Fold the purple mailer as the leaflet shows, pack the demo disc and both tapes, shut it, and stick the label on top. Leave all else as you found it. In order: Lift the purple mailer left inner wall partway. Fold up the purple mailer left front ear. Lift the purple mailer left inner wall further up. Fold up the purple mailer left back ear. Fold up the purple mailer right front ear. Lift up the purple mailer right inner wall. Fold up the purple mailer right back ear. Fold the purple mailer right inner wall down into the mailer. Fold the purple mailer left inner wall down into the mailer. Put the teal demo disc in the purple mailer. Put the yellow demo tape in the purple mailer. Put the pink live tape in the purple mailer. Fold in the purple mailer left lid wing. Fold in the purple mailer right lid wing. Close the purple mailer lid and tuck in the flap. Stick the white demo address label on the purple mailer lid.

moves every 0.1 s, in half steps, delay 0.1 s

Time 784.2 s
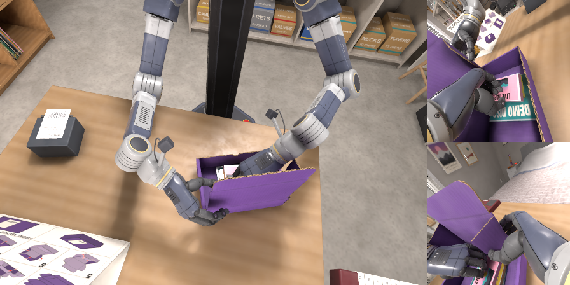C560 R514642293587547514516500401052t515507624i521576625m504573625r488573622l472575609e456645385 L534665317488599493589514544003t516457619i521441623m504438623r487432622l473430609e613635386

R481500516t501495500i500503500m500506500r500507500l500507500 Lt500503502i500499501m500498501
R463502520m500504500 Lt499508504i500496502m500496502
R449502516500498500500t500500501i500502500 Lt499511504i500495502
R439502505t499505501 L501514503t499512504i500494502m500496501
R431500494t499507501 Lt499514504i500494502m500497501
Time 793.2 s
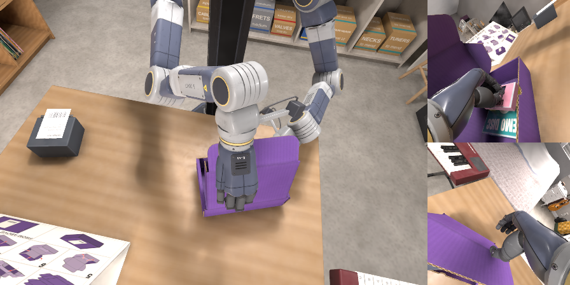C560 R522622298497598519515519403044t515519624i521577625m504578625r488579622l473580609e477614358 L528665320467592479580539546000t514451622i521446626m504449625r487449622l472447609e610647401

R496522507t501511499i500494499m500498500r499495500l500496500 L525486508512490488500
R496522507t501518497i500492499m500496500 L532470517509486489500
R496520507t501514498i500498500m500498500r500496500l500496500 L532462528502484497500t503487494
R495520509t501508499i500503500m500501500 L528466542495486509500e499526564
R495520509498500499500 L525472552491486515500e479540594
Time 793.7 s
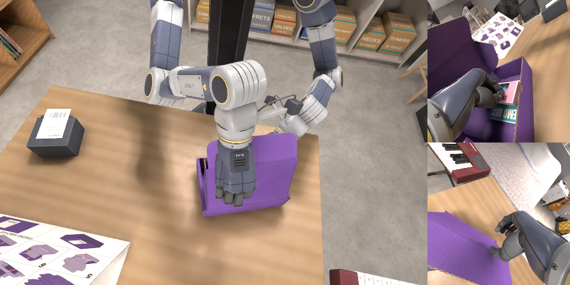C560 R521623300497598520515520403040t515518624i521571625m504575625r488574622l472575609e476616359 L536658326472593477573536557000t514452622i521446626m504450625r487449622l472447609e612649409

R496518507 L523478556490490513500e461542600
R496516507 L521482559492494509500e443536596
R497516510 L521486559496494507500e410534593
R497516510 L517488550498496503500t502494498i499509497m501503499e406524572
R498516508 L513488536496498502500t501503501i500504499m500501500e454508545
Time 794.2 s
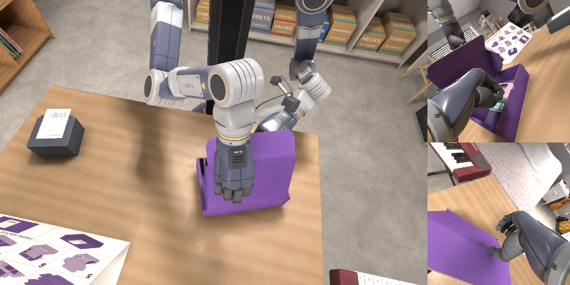C560 R521624302497598520515520403041t515519623i521574625m504577625r488573622l472575609e476618360 L542652341465588468565547560000t514452622i521446626m504450625r487449622l472447609e592659435

R497516505496500500500 L512492531t501503500i500504499m500501500e516494535
R499516506t500506500 L513496533500500500500e554486535
R498516508 L512496535499498502500t500500499i500503499e572476536
R497518510496500500500 L520494537e584466539
R496518514491500499500 L546486544503498499500e606446540
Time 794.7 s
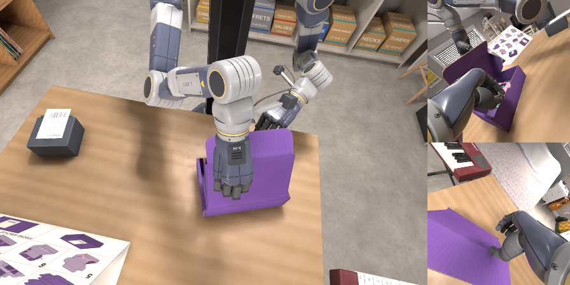C560 R520625304497598519515519403041t515519624i521574625m504577625r488573622l472575609e475620361 L546650350465587466563549560000t515456623i522447626m504450625r487449622l472447609e606654445

R495520520488500500500 L570482547505500496500e626418543
R495522525487500499500 L579482540506500494500e625398540
R494526526485500498500 L576484533507500492500e612382534
R491526530477500496500 L549490520506500494500e574412521
R490532540468500495500 L516496508e528462507
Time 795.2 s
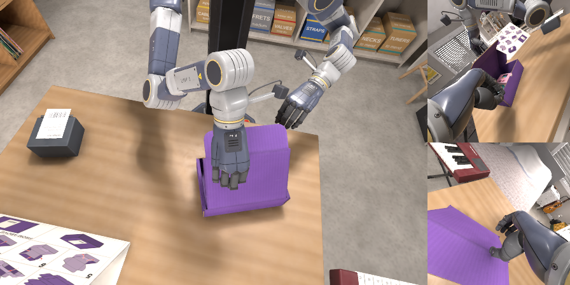C560 R519628311499600506515506401043t514517624i521574625m504577625r488573622l472575609e471629367 L565646360470590470565543563000t515456623i522447626m504450625r487449622l472447609e636629455

R489538545464500495500
R491536546462500494500 L497500501t500499500
R492534544462500494500
R494532541462500494500
R497522528474500496500
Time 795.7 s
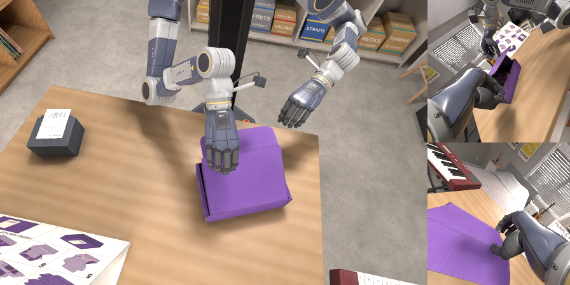C560 R517637320504596472514472405034t515526623i521574625m504577625r488573622l472575609e464650391 L565646360470591471565542563000t515456623i522447626m504450625r487449622l472447609e636628455

Rt501502500i500497500m500498500r500499500l500499500
Rt501502500i500496500m500497500
Rt501503500i500496500m500497500
Rt500501500i500498500r500496500l500497500
R499500502t500494502i500501501m500497501r500499500l500500501
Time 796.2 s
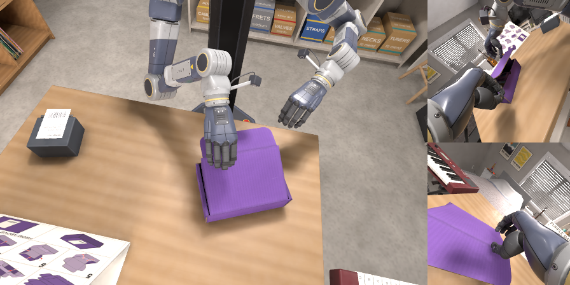C560 R517638322505595468514468406028t515529623i521570625m504574625r488572622l472573609e464652395 L565646360470591471565542563000t515456623i522447626m504450625r487449622l472447609e636628455

R499500502498500499500t500492502l500501500
Rt500491501 L500498504
Rt500492501
hold
hold
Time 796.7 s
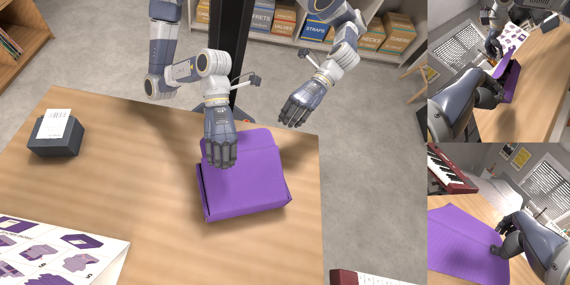C560 R518638322505594467514467407035t515521625i521571626m504571626r488571622l472574609e464652395 L565646360470591471565542563000t515456623i522447626m504450625r487449622l472447609e636628455

hold
R504480498502494501500t500492500i500506500m500506500r500506500l500505500 L515502460500508500500e540472449
R509460493503490499500t500493500i500504500m500504500r500504500l500504500 L532502419500516500500e551468403
R512452491503492499500t500485499i500511500m500511500r500511500l500511500 L539500400499520502500e530488395
R512452491t500493499i500503500m500503500r500503500l500503500 L537500403498518503500e508502400
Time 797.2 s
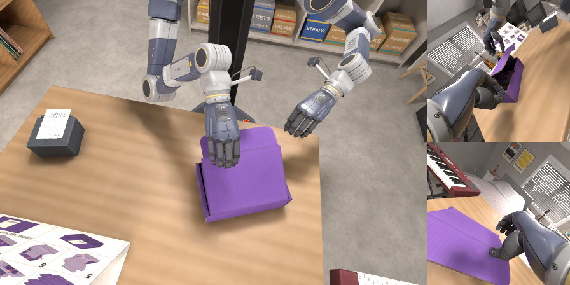C560 R519632320506595469519469407049t515513625i521577626m504577626r488577622l472580609e464648387 L571647346466591474571542556000t515456623i522447626m504450625r487449622l472447609e643623439

R510450492500498500500t500487499i500509500m500509500r500510499l500509500 L530500406499518502500
R509452493t500484498i500512500m500512500r500512499l500510499e504464454 L526504406499520502500
R508454491497500498500t500485498e506466459 L521510403501522503500
R508458486496500500500t500493499m500506499r500506500l501504498 L517516401504522505500
R507460488494500499500t500504501 L511518404504522505500
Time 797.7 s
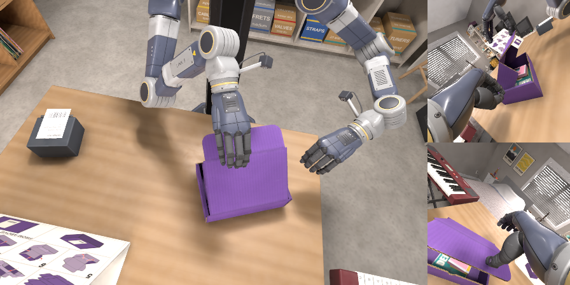C560 R523619317507595468520468408083t515494623i521592626m504591626r488592621l473591608e466639375 L578649319459590483579544541000t515456623i522447626m504450625r487449622l472447609e640623409

R505460491494500499500t500507502l500502499 L506520408504522505500e455474380
R502458497492500498500t500506501 L493522419504520505500e448468385
R500456500488500497500 L480522428504518505500
R497458501486500496500t500502500 L465526442503514502500
R497462501488500497500 L451526457503510499500
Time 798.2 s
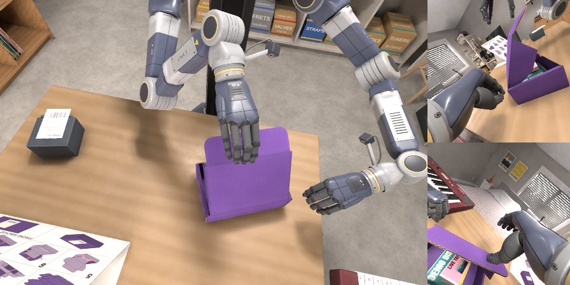C560 R524608315509591460519459411075t515501624i521592626m504592625r488593621l473590609e468634370 L574655298452588496584547528000t515456623i522447626m504450625r487449622l472447609e625616380

R499474502 L441526470503506499500
L436526478
L431526482500502500500
L430526484500502500500
R496500502498500499500 L434526486503502499500
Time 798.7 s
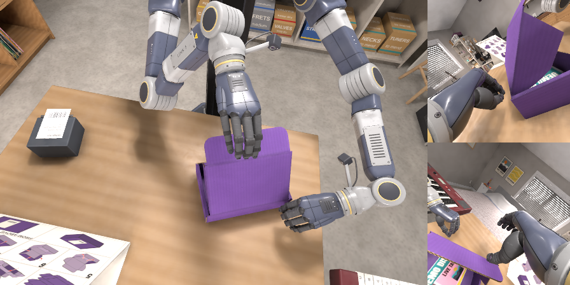C560 R524605315509590457519456412075t515502624i521592626m504592625r488593621l473590609e468632369 L556662291451587499585547525000t515456623i522447626m504450625r487449622l472447609e609616369

L441524490
L448520497500502500500
R501498503 L459518506
L477510507
L492502505
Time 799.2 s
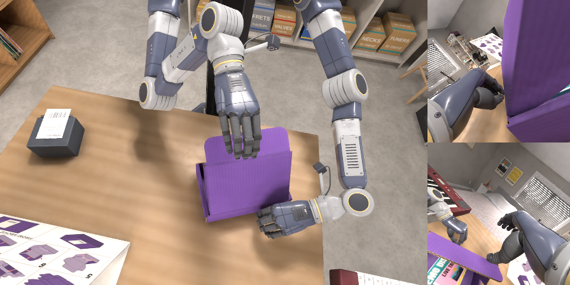C560 R524605315509590457519456412075t515502624i521592626m504592625r488593621l473590609e468633370 L544668290451587501585547524000t515456623i522447626m504450625r487449622l472447609e599617366

hold
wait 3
R498498503 L499498506
hold
R498498503
L500496504
